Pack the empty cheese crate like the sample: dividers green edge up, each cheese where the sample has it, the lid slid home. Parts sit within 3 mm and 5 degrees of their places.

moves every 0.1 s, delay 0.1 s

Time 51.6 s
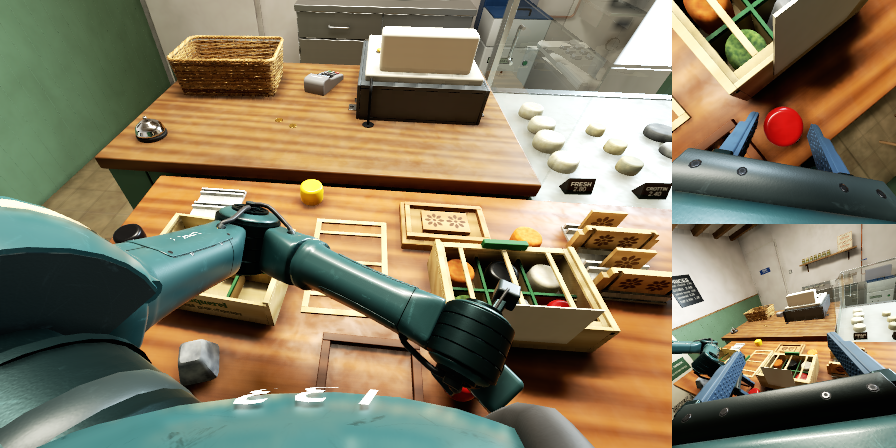C545 R619550269464507593593506536110e598600184 L549627297533592522557500418066e469587325 E530546

L500511500
L500505500
hold
hold
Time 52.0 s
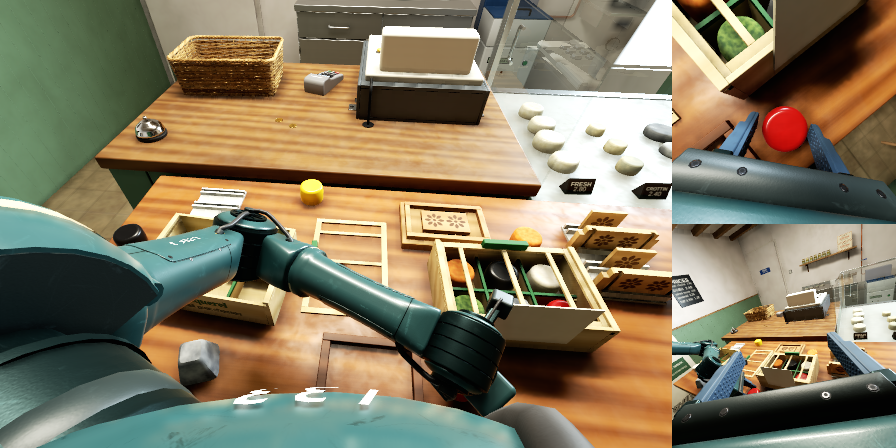C545 R619550269464507593593506536110e598600184 L549630297533592522557500418066e468588324 E530546

L500500500500500500494
hold
hold
L500500500500500500494
hold
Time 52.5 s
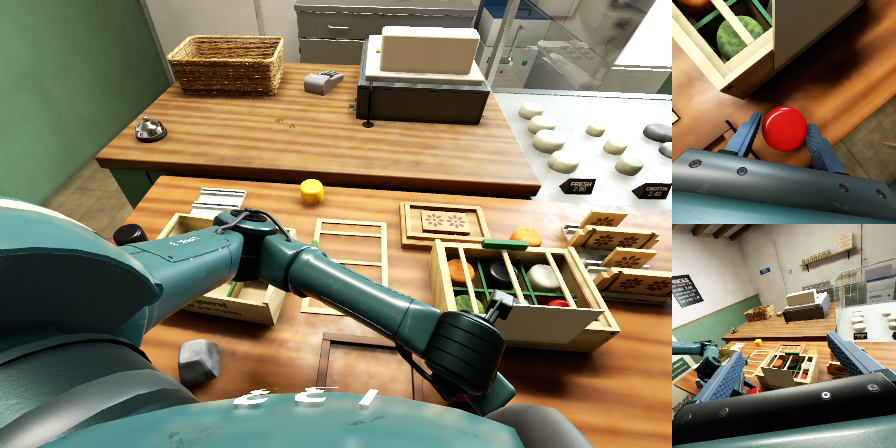C545 R619550269464507593593506536110e598600184 L549630297533592522557500418056e468588324 E530546

L500500500500500500494
hold
hold
hold
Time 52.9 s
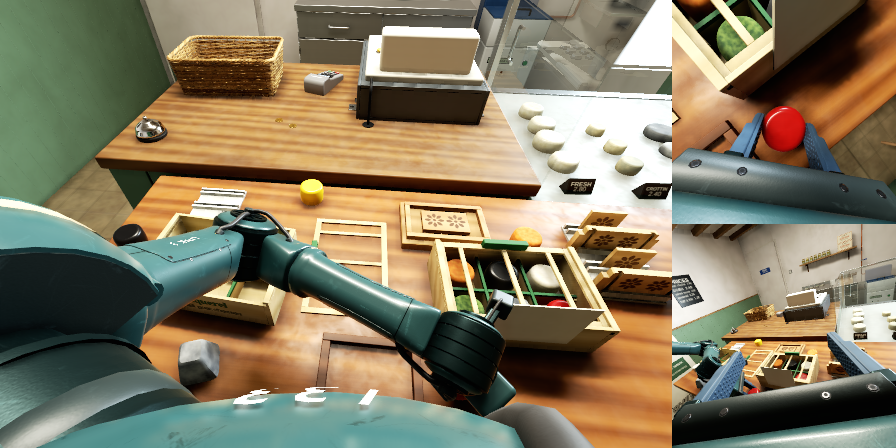C545 R619550269464507593593506536110e598600184 L549630297533592522557500418052e468588324 E530546

hold
L499482501
L497464504500499500500
L493452510500496500500e503479515
L486453517500493500500e499469520
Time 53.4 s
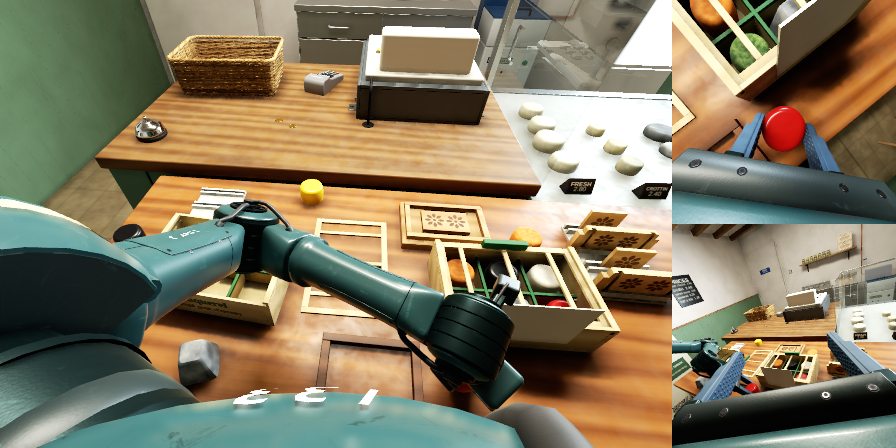C545 R619550269464507593593506536110e598600184 L548618299532592523559499419052e469583327 E530546

L479459526500490500500e487469521
L473468532500488500500e476470520
L468482535500485500500e468475516
L466492535501483500500e464484510
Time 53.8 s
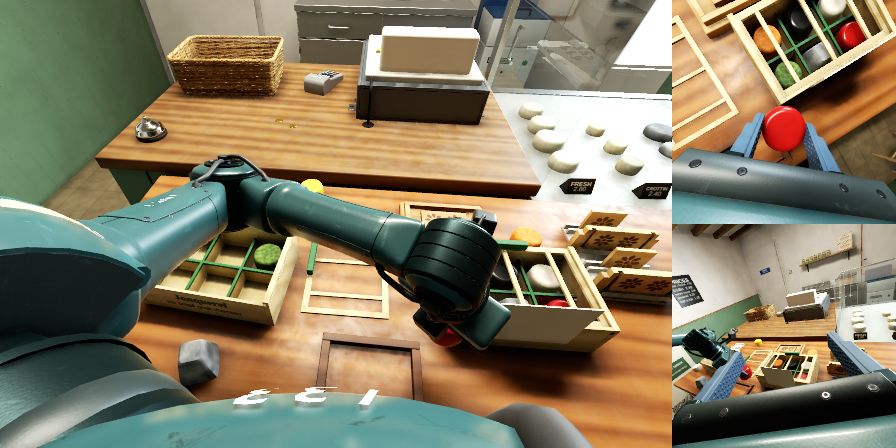C545 R619550269464507593593506536110e598600184 L537604310529592528571499430052e461571335 E530546

L462498536500481501500e459493504
L458500536500481501500e454494501
L455501536500481500500e451491498
L454500534500481500500
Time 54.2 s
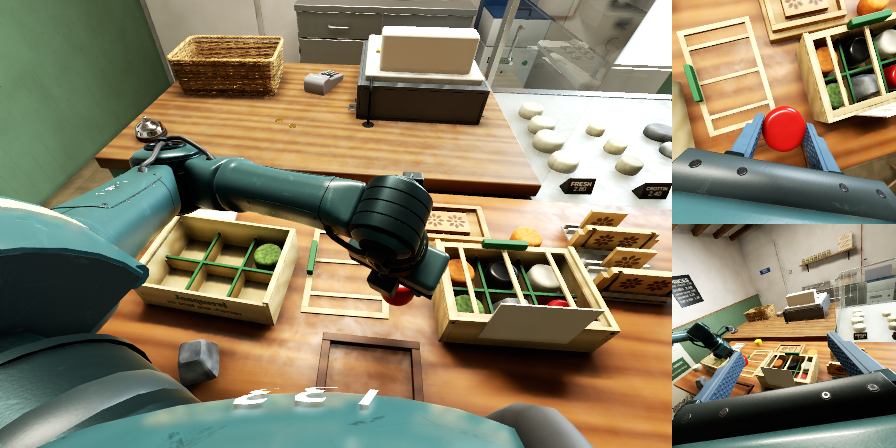C545 R619550269464507593593506536110e598600184 L520604325520592534587499451052e442568336 E530546

L454500532500481500500
L453500531500481501500
L452500529501481501500
L450500527501481500500
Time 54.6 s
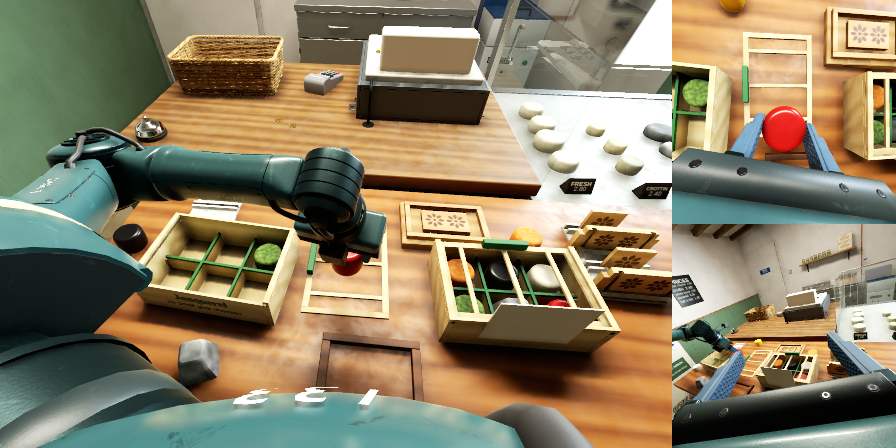C545 R619550269464507593593506536110e598600184 L500604338509592538597499477052e422563331 E530546

L449500523500481500500
L447499520500481500500
L446499518500481500500
L446500517500481501500
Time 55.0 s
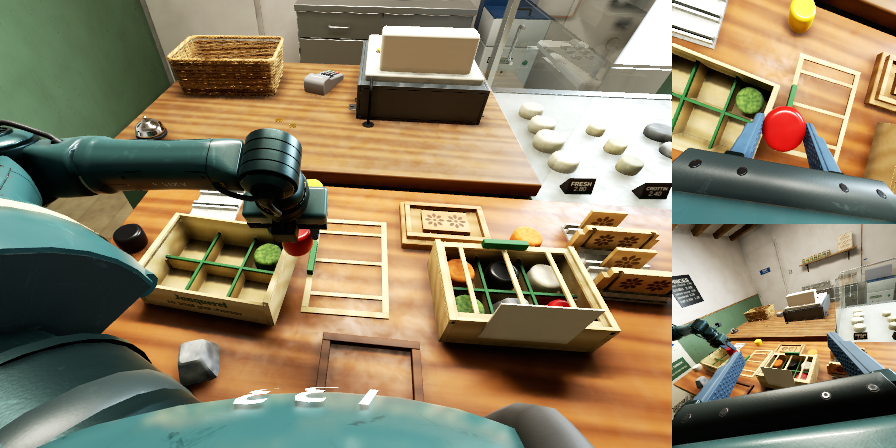C545 R619550269464507593593506536110e598600184 L479604346500592539600499504052e404555321 E530546

L445500517500481501500
L445500517500481500500
L445501515500481500500
L445502513500482501500
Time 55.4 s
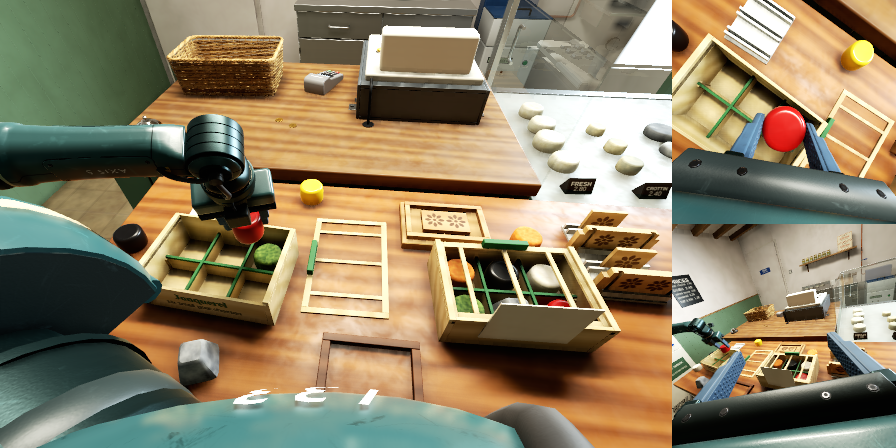C545 R619550269464507593593506536110e598600184 L456604353489592537595499531052e391545309 E530546

L445505510500482501500
L446507508500483500500
L455507505500486500500
L466506503500489500500
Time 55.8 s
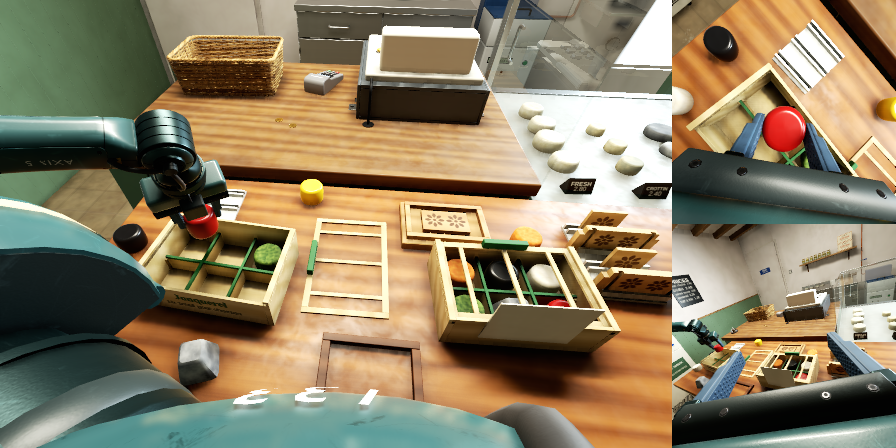C545 R619550269464507593593506536110e598600184 L434607356480592533585499552052e385535299 E530546

L482503502
L493501501500498500500
hold
hold
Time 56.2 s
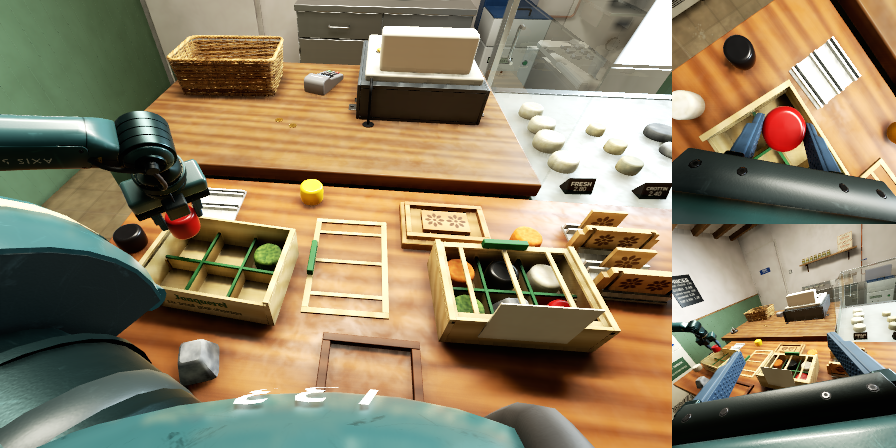C545 R619550269464507593593506536110e598600184 L430608357479592532582499557052e384533297 E530546

L499513501
L498525502
L498531503
L499529503
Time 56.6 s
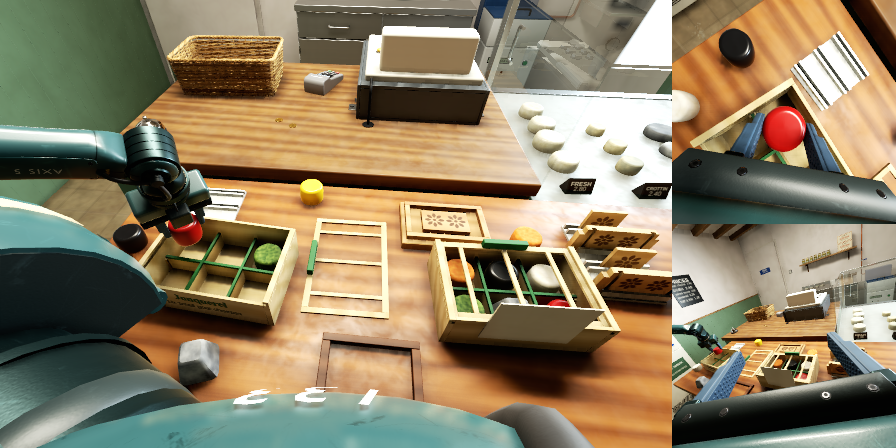C545 R619550269464507593593506536110e598600184 L429616358479592532582499557052e385535299 E530546

L498526502
L498523502
L499519502
L499515501
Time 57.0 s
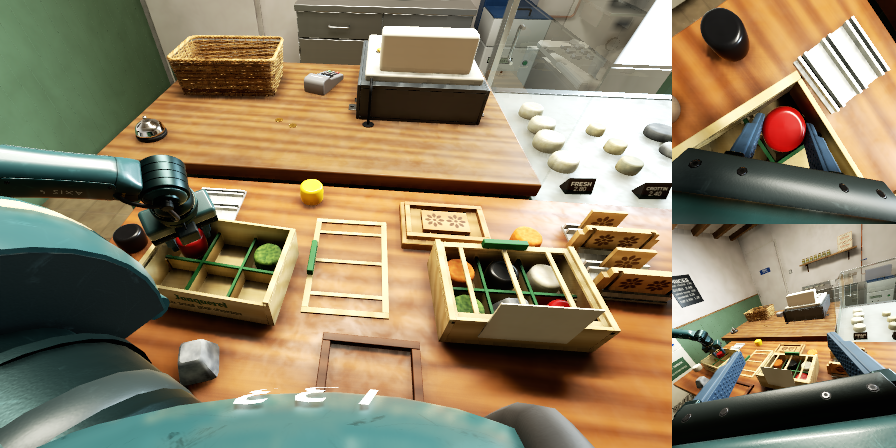C545 R619550269464507593593506536110e598600184 L428626359479592532582499557052e387539303 E530546

L500509500
L500503500
L500500501
hold
hold
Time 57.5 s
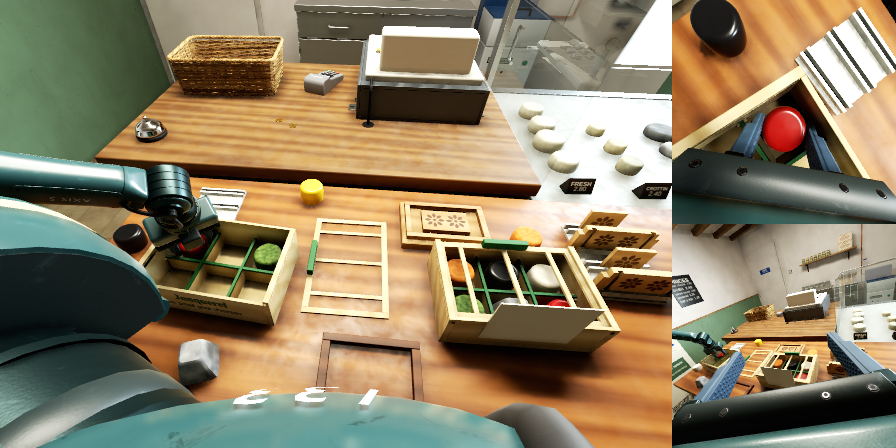C545 R619550269464507593593506536110e598600184 L428629359479592532582499557052e387540303 E530546

L500500500
L500500500500500500510
L500500500500500500504
hold
hold
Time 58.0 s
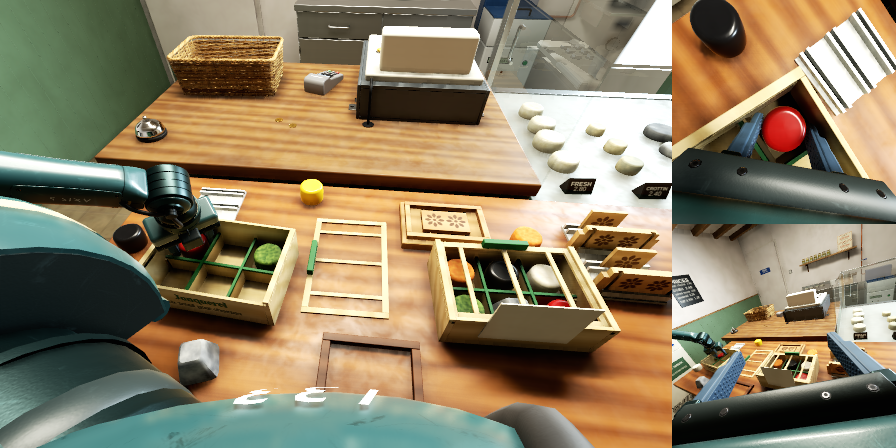C545 R619550269464507593593506536110e598600184 L428629359479592532582499557056e387540303 E530546

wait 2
L501494499
L501487498
L502474498
L502464498
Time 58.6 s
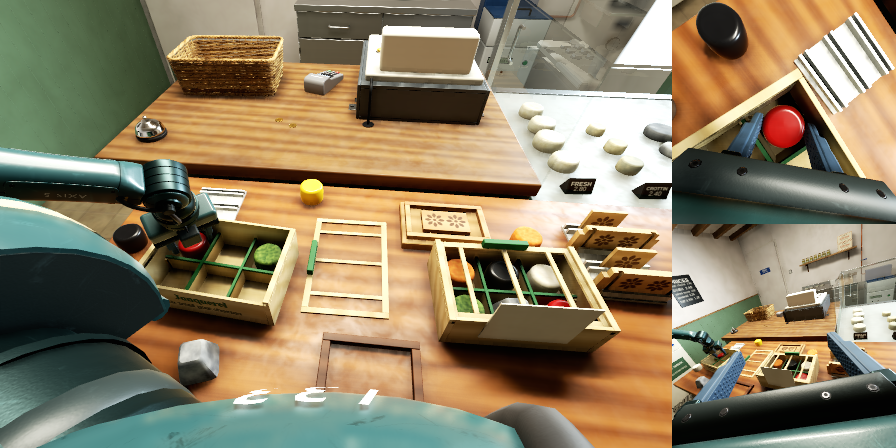C545 R619550269464507593593506536110e598600184 L429623358479592532582499557056e386538302 E530546

L498458505500499500500
L493461516
L486478531500498500500
L480495542
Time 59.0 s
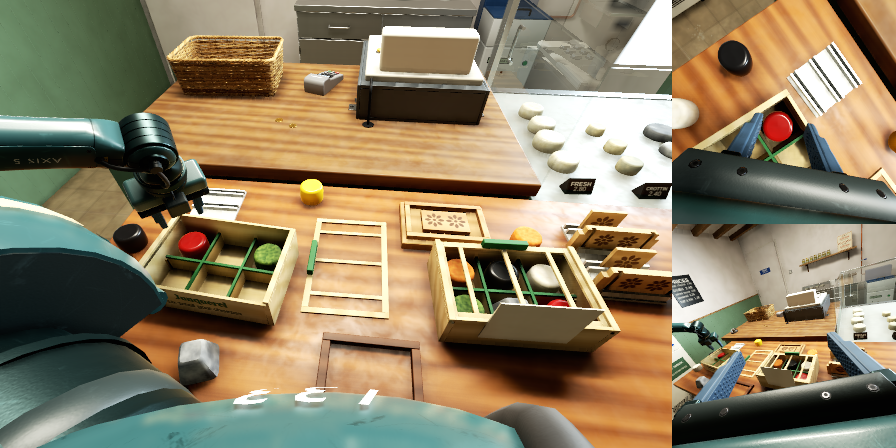C545 R619550269464507593593506536110e598600184 L426609365478592532581499558056e385535299 E530546

L477503548500498500500
L477504549500498500521
L478506549501497501500
L478507548501497501500
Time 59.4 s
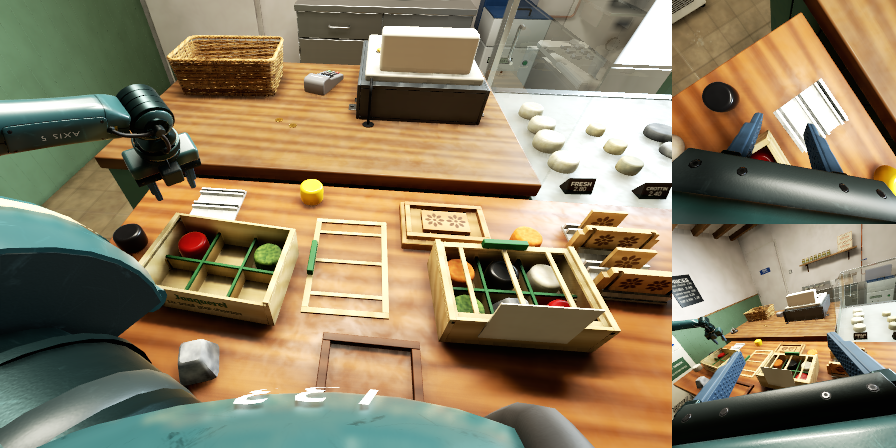C545 R619550269464507593593506536110e598600184 L416610385477592531579499561064e389542306 E530546

L478508548
L478507548501498500500e522521525
L478508549501498500500e528520529
L478507547501498501500e533518531
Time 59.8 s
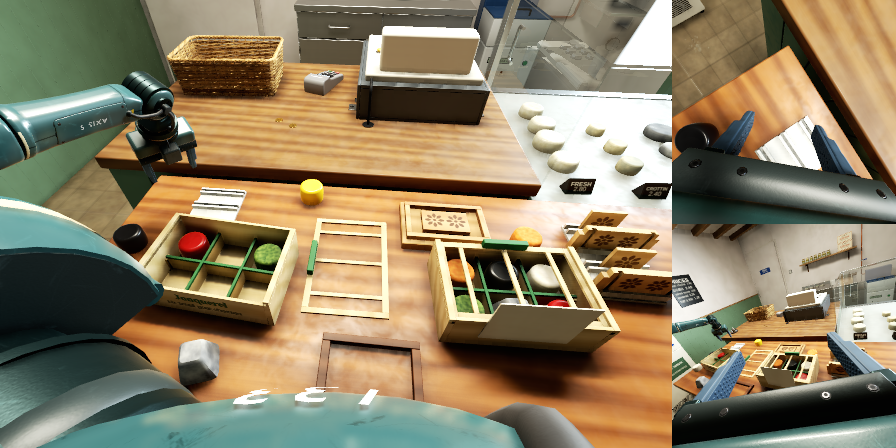C545 R619550269464507593593505536110e598600184 L407613404476592530577499564077e398551317 E530546

L481507540501498501500
L486505529
L492502516
L498500506
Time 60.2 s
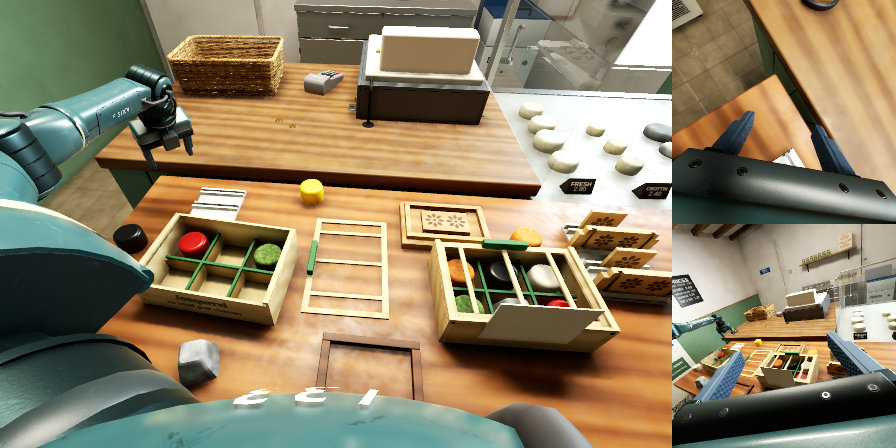C545 R619550269464507593593506536110e598600184 L400615417475592530576499565077e409556326 E530546

hold
hold
hold
B501497503
B503493508
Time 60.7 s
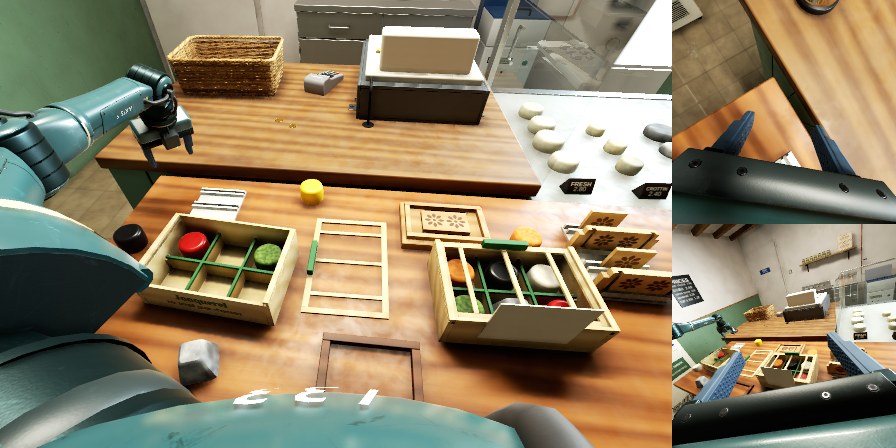C545 R619550269464507593593506536110e598600184 L401615417475592531576499565077e409556326 E530546

L500500500 B505487514
B508482519
B510477524
B512473529
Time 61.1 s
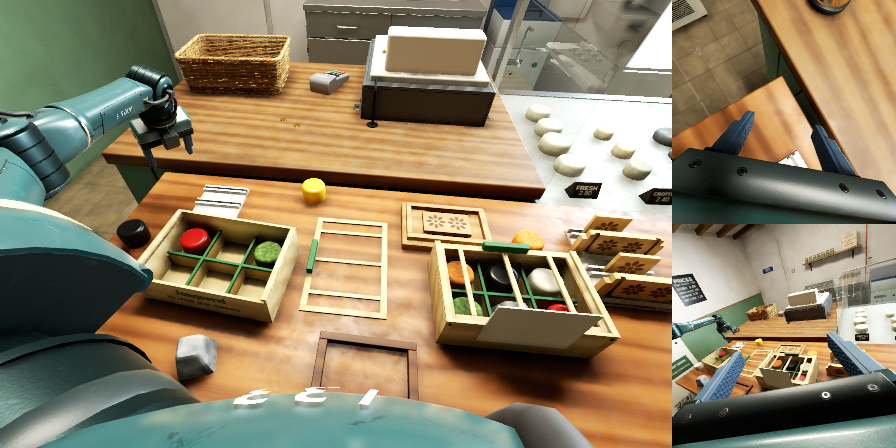C545 R619550269464507593593505536110e600600185 L401615417475592531576499565077e410556325 E530546

B513469533
B515466537
B516464539
B517463540
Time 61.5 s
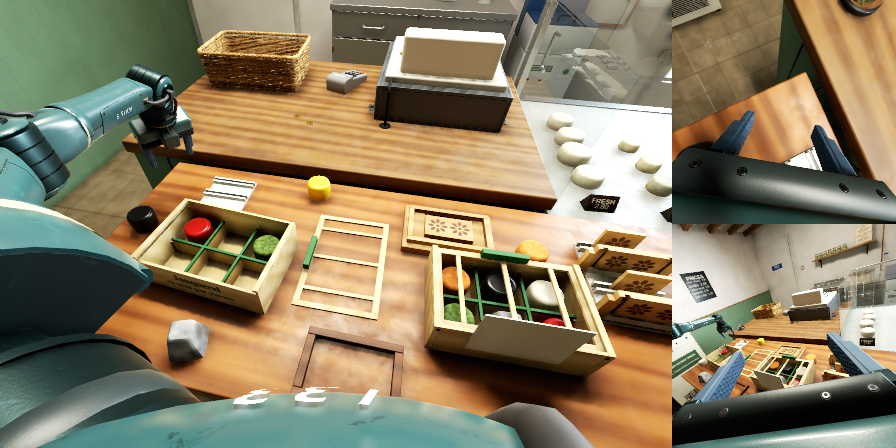C545 R619550269464507593593506536110e601600185 L401615417475592531576499565077e410556324 E530546

B517463541
B517462542
B517463540
B516464538
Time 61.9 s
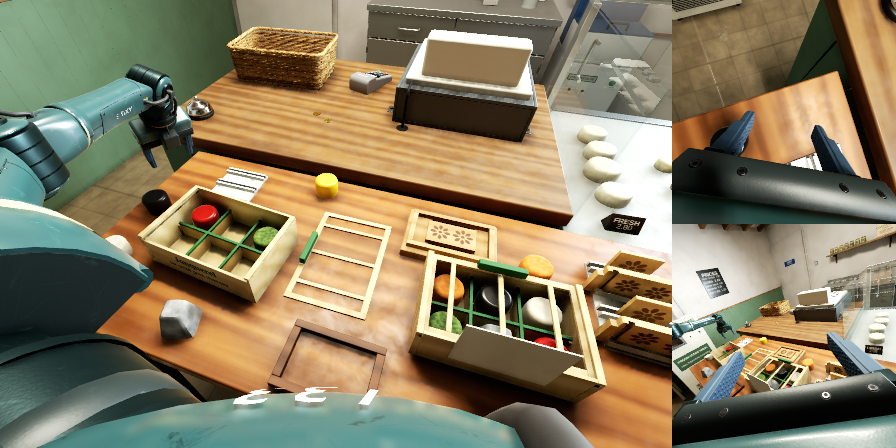C545 R619550269464507593593506536110e601600185 L401615417475592531576499565077e410556324 E530546

B515468535
B513471533
B511474529
B509478524
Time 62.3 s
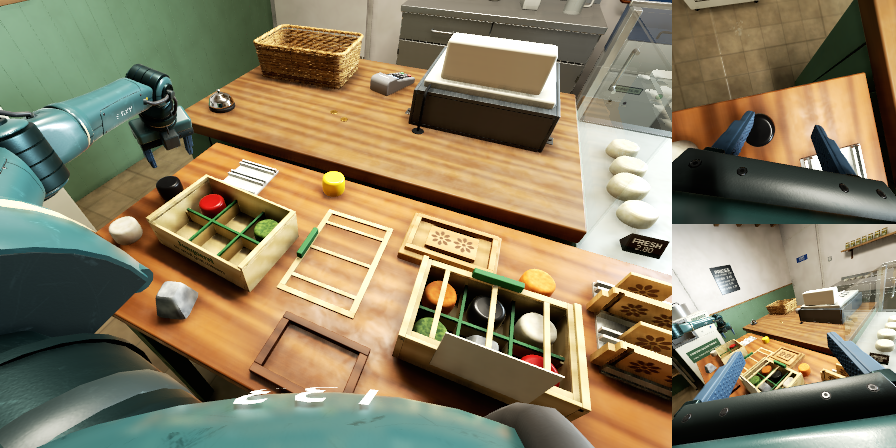C545 R619550269464507593593506536110e600600185 L400615417475592531576499565077e410556325 E530546

B507483518
B505488513
B503494507
hold
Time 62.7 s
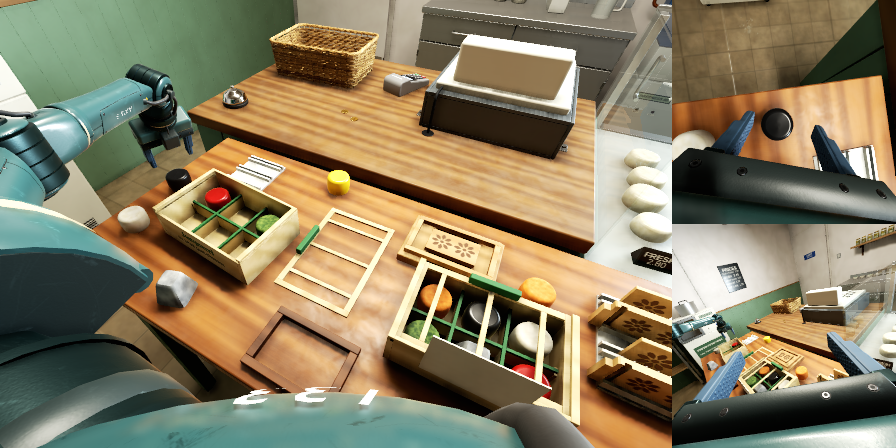C545 R619550269464507593593506536110e598600184 L400615417475592531576499565077e409556326 E530546

hold
hold
hold
hold
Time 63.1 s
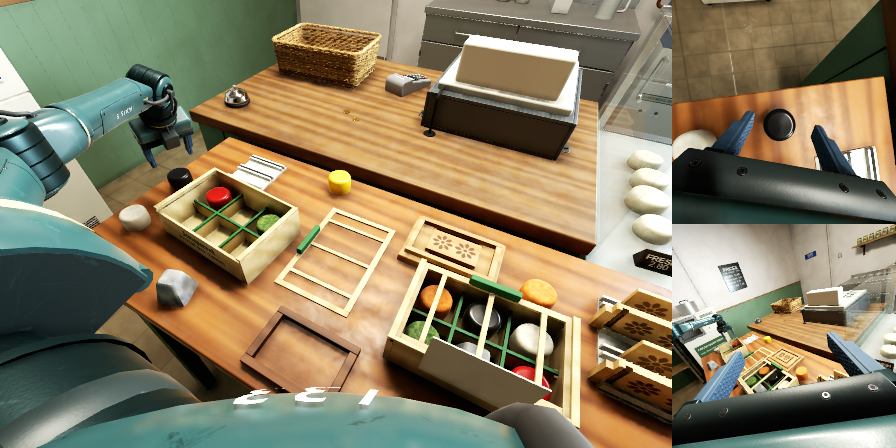C545 R619550269464507593593506536110e598600184 L401615417475592531576499565077e409556326 E530546

L500511499500500500494
L499522498
L499527497500499500495
L499524498
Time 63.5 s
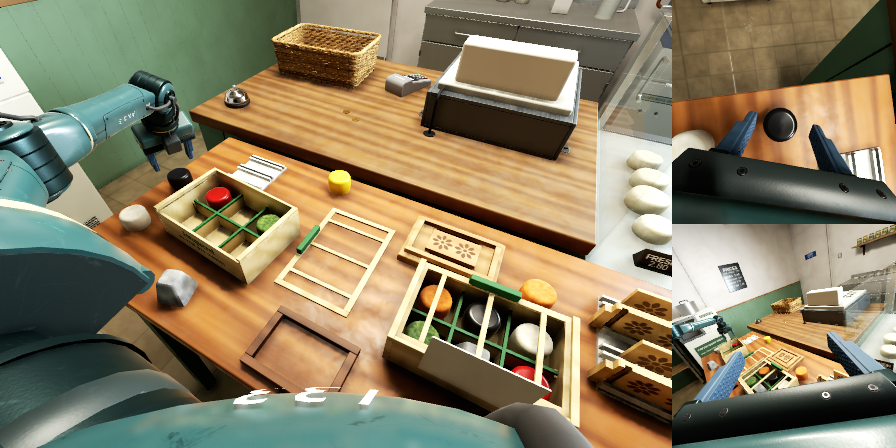C545 R619550269464507593593506536110e598600184 L400621417475592531576499565067e410558326 E530546

L501521499500500500500
L500518500
L500512500
L500505500
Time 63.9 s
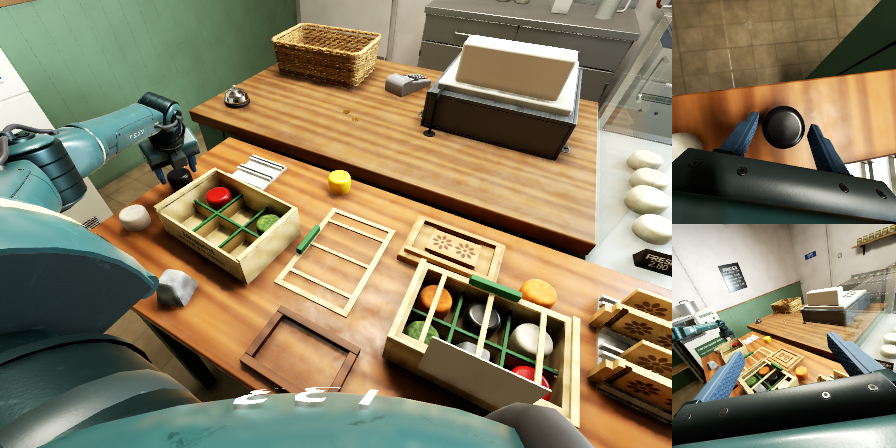C545 R619550269464507593593506536110e598600184 L400629416474592531576499565066e413561327 E530546

L500501500
L499500500500500500494
hold
L500500500500500500494
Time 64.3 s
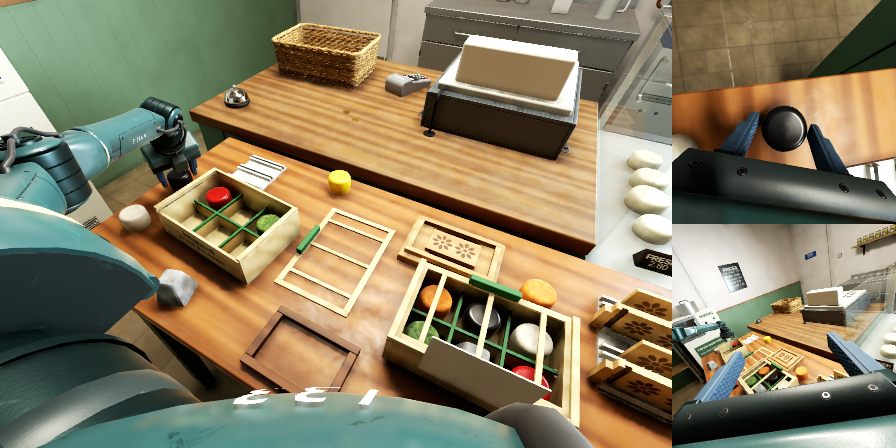C545 R619550269464507593593506536110e598600184 L400630416475592531576499565060e413562327 E530546

hold
L500500500500500500494
hold
hold
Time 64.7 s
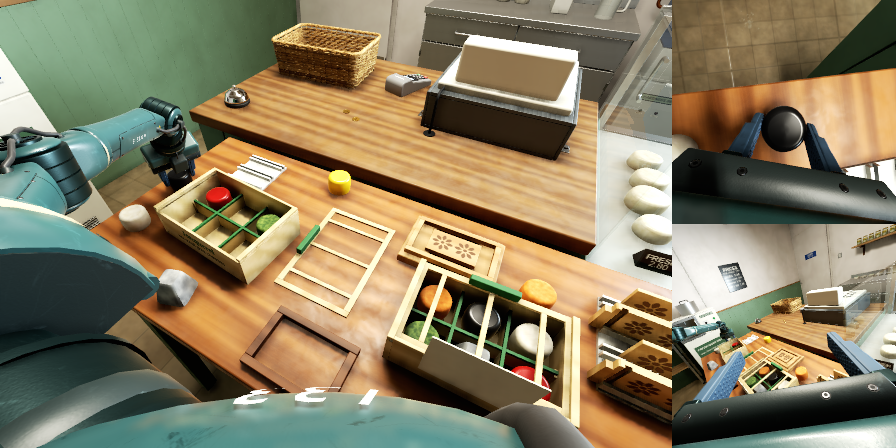C545 R619550269464507593593506536110e598600184 L400630416475592531576499565053e413562327 E530546

hold
L502481499
L504463496500499500500
L509453487500493500500
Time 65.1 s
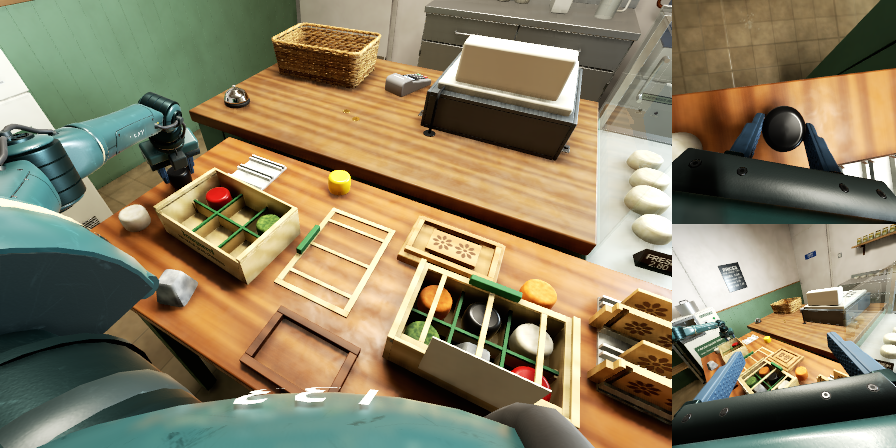C545 R619550269464507593593506536110e598600184 L401623416474592531575499566052e409558325 E530546

L516455478500486500500
L522461472500482500500
L524469469500480500500
L524481469500480500500
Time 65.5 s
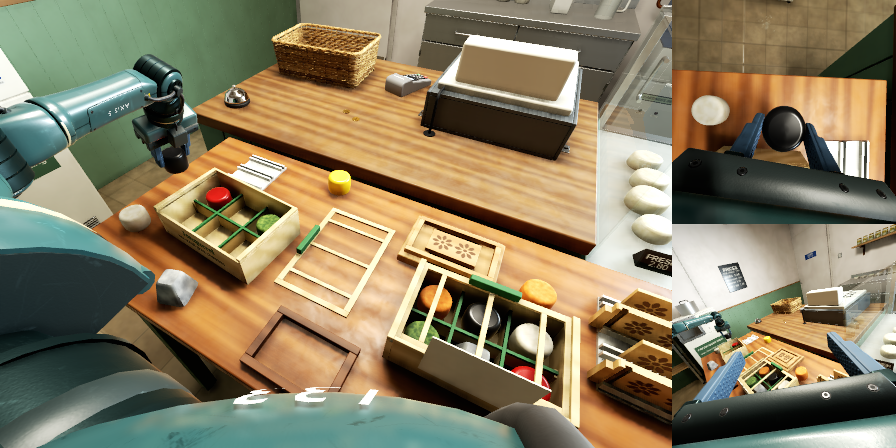C545 R619550269464507593593506536110e598600184 L409607405468592524559499581052e402552321 E530546

L524491469499480500500
L524498469499480500500
L525500468499480500500
L525501468500480500500
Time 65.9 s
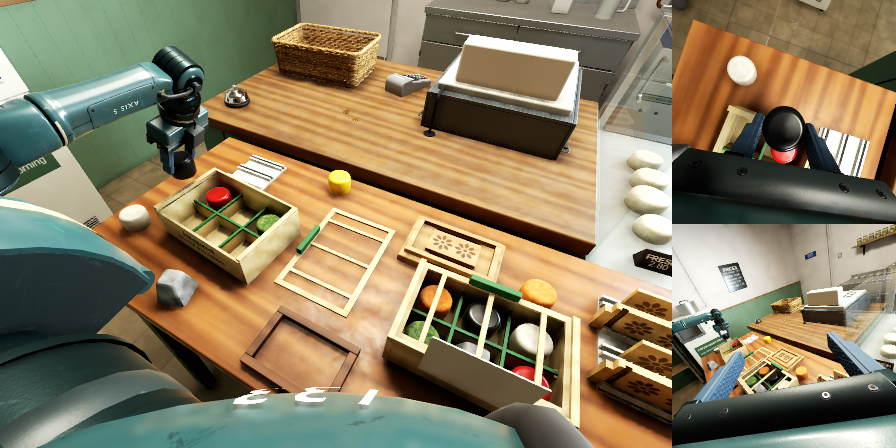C545 R619550269464507593593506536110e598600184 L419604392463592514534499594052e401551320 E530546

L525502468500480499500
L526504468500480499500
L526505467499480500500
L526507467499481500500
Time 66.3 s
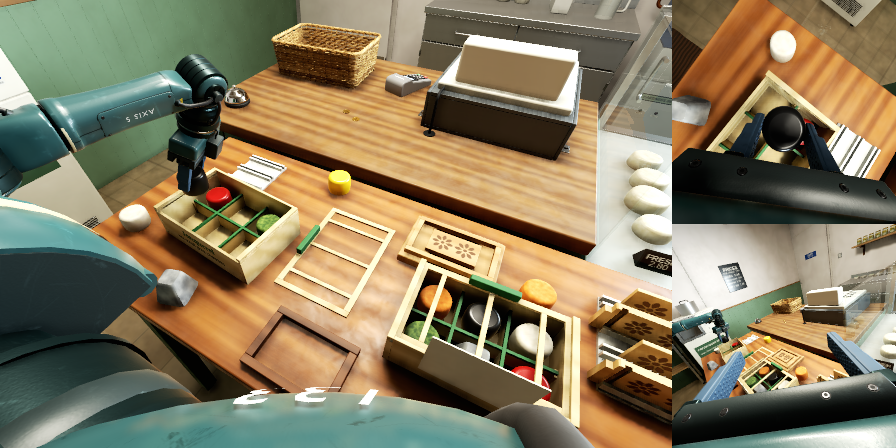C545 R619550269464507593593506536110e598600184 L429605379461592504506499600052e402553320 E530546

L525507469499481500500
L521506474499484500500
L516505480500488500500
L509503489500493500500
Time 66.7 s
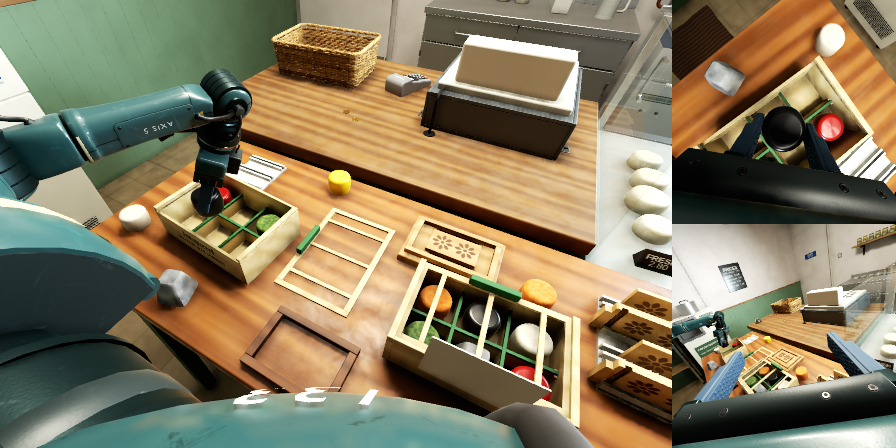C545 R619550269464507593593506536110e598600184 L438608368461592494484499599052e404555321 E530546

L503501496
hold
hold
hold
L498512500
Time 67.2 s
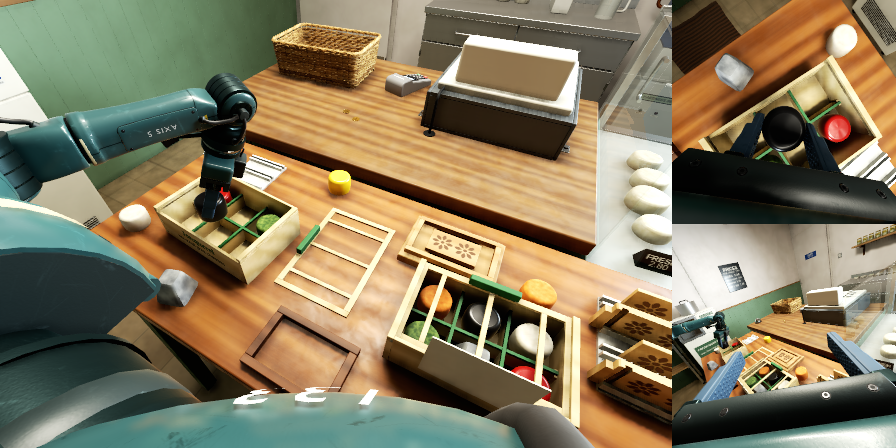C545 R619550269464507593593506536110e598600184 L439608367461592493481499598052e404556321 E530546

L497525500
L496532499
L497530499
L497526499
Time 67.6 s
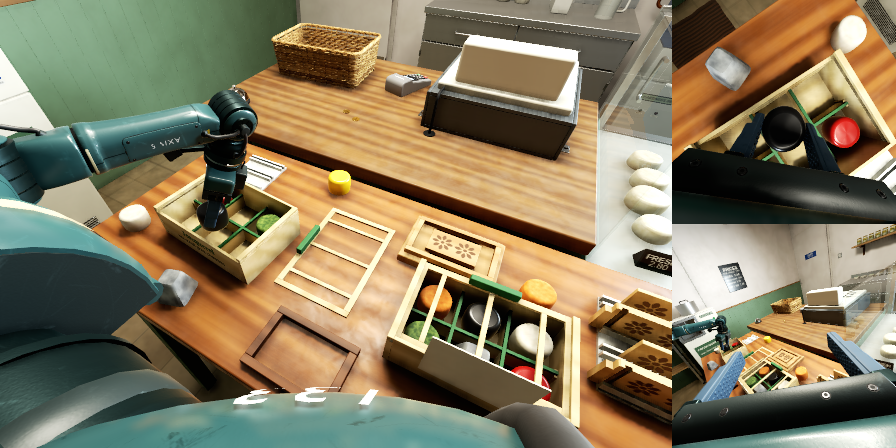C545 R619550269464507593593506536110e598600184 L438618367461592493481499598052e404558321 E530546

L498523500
L498519499
L498515499
L498509500e501500501
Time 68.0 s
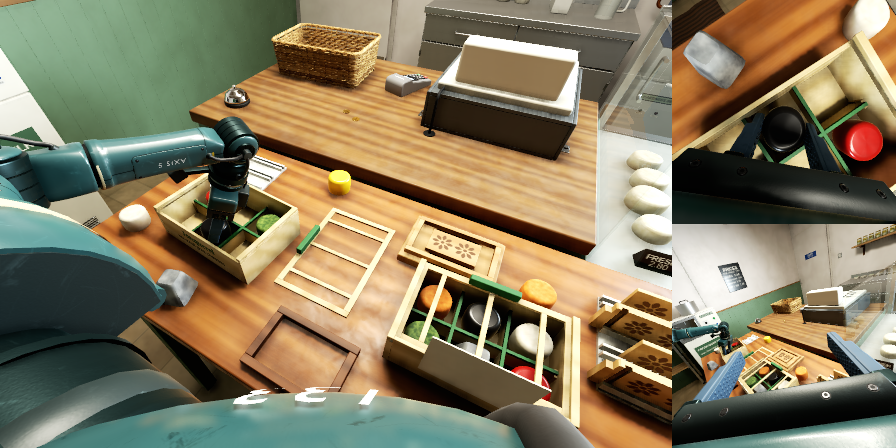C545 R619550269464507593593506536110e598600184 L437627367461592493481499598052e405561320 E530546

Le500497501
hold
L500500500
hold
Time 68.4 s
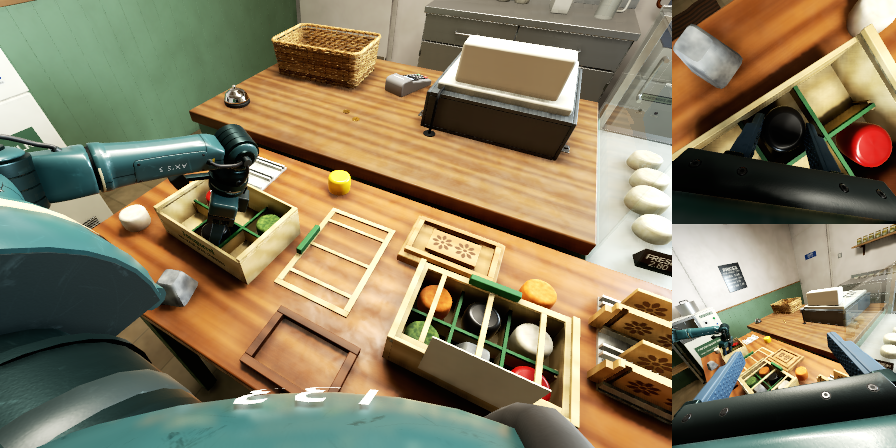C545 R619550269464507593593506536110e598600184 L436629367461592493481499598052e405560321 E530546

hold
L500500500500500500504
hold
hold
hold
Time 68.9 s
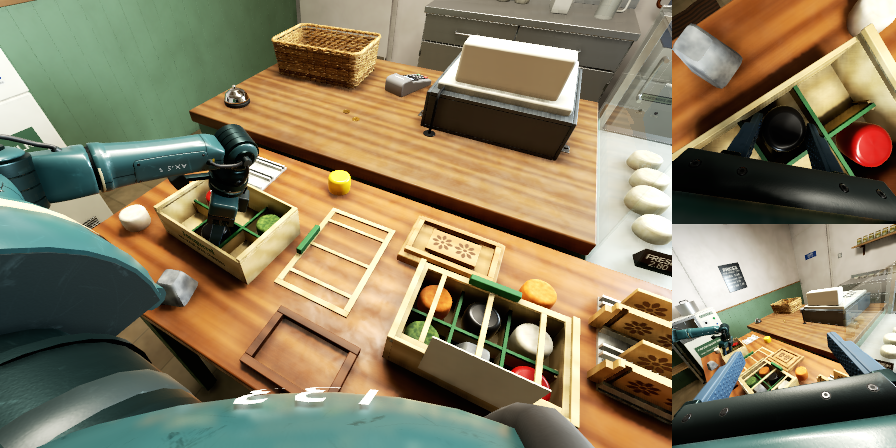C545 R619550269464507593593506536110e598600184 L436629367461592493481499598056e405560321 E530546

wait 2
L501494500
L502486500
L504472501
L503462501
L496458504500503500500
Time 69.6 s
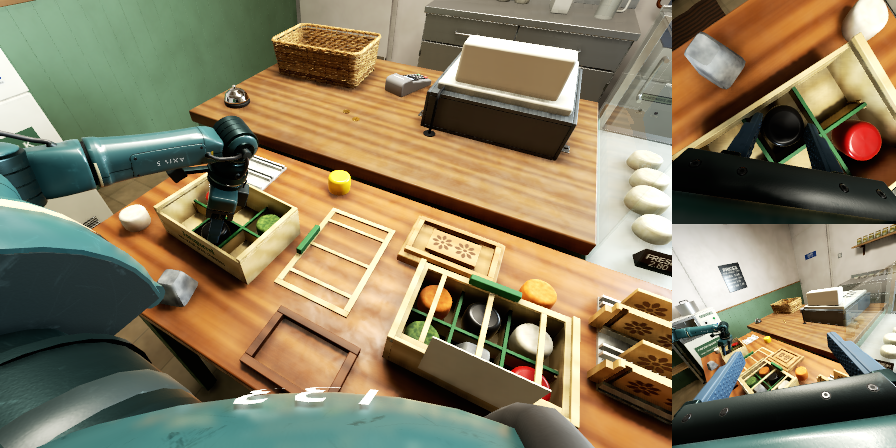C545 R619550269464507593593506536110e598600184 L437621367461592493481499598056e404557321 E530546

L485463506500507499500
L469478510500512498500
L456493513500517498500
L449502514499519499500
